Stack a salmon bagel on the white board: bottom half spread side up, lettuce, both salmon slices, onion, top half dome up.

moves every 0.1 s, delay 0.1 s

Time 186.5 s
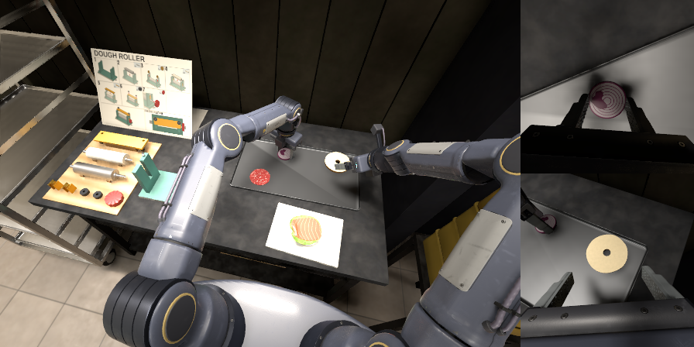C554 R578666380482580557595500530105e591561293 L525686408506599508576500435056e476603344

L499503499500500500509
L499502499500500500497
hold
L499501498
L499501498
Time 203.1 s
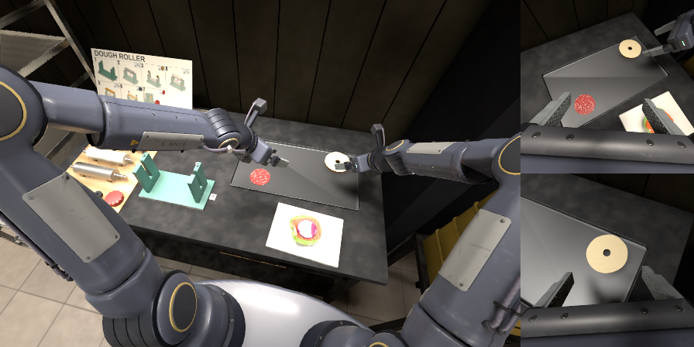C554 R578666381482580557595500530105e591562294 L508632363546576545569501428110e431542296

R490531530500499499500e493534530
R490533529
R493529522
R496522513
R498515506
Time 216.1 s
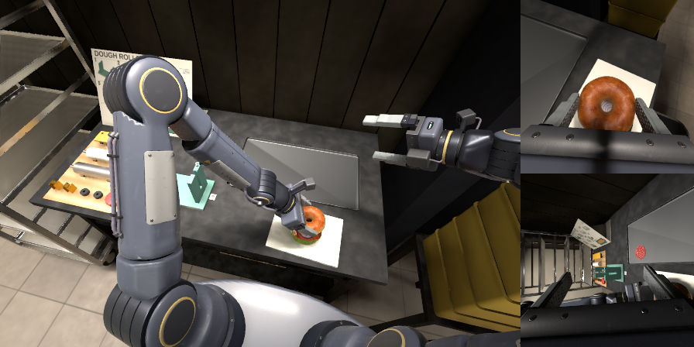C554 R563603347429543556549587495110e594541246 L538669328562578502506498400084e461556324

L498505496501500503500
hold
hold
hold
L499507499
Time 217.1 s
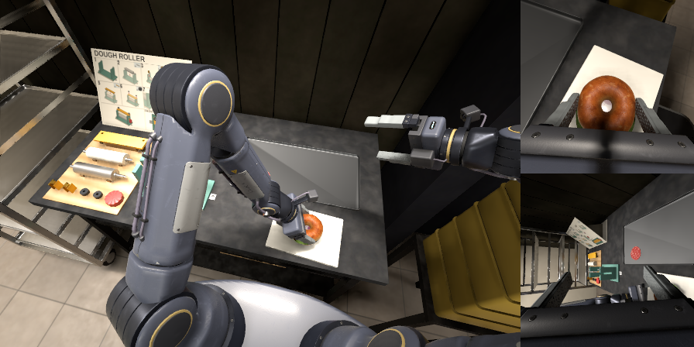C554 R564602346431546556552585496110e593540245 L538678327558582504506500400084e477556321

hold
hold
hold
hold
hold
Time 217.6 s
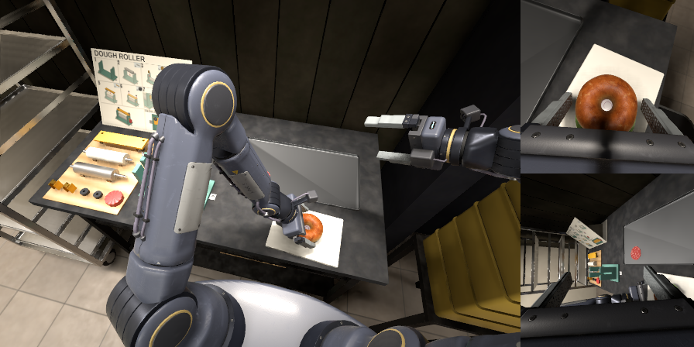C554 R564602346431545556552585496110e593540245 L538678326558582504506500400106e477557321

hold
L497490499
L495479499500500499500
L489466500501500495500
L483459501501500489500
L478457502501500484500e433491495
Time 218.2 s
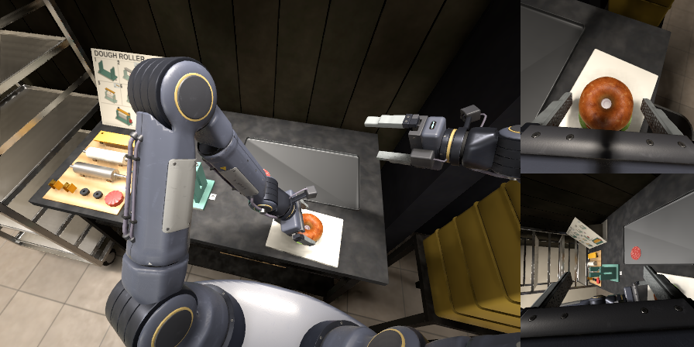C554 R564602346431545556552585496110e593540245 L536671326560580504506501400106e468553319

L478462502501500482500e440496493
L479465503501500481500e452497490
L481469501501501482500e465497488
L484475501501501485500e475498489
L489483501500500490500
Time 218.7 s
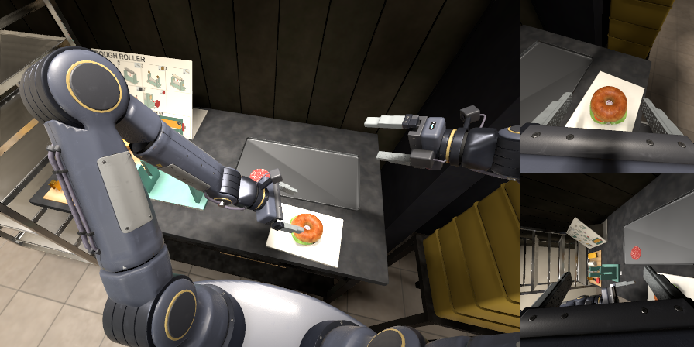C554 R564603346431545556552585496110e593540245 L526652328580559505506501400106e441549314

L495492500500500495500
L498497499500500498500
hold
hold
L500499500
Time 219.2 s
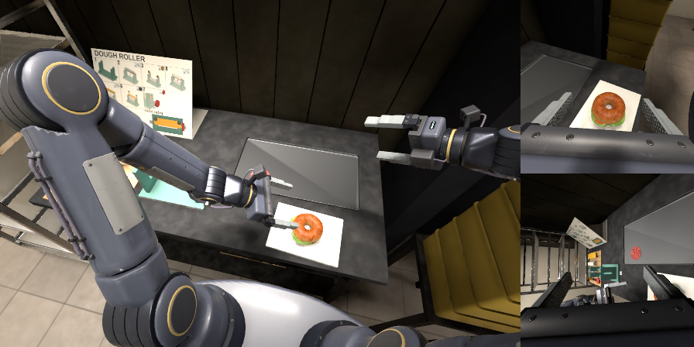C554 R564603346431546556552585496110e593540245 L523647328586551505506501400106e437549312

hold
hold
hold
hold
hold
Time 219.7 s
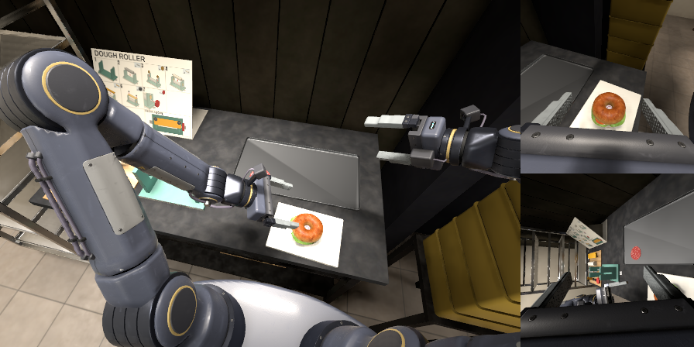C554 R564603346431546556552585496110e593540245 L523647328586551505506500400106e437549312

hold
hold
hold
hold
hold
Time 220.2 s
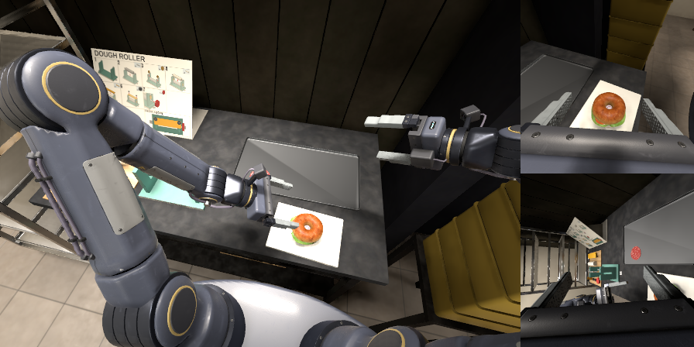C554 R564602346431546556552585496110e593540245 L523647328586551505506501400106e437549312

done
